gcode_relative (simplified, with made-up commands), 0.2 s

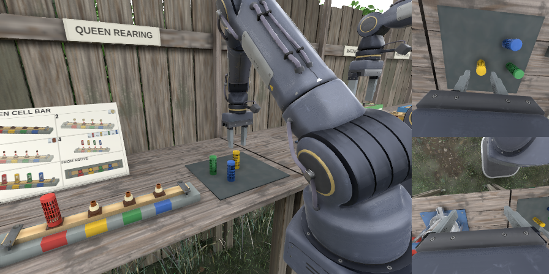R 279 -282 265, 0 0 -100, 0 100 0, 110. L 502 70 102, 0 0 -100, 0 100 0, 47. Base. Camera -71 500 339, 85 -44 -28, -47 -88 -3

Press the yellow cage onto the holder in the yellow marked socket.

T2 G91 G1 X0.2 Y0.8 Z-0.7
